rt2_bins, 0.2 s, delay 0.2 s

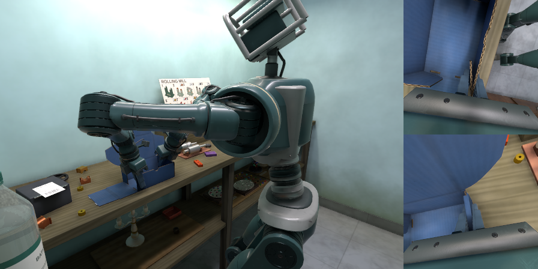R 493 -35 40, 55 -16 -82, -28 -96 0, 9. L 460 143 28, -6 -25 -97, -97 26 -1, 10. Base. Camera -116 735 449, 45 -85 -27, -89 -46 0

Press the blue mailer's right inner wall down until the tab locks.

0 128 128 128 128 128 128 246 132 129 133 124 130 128 151 128 128 128
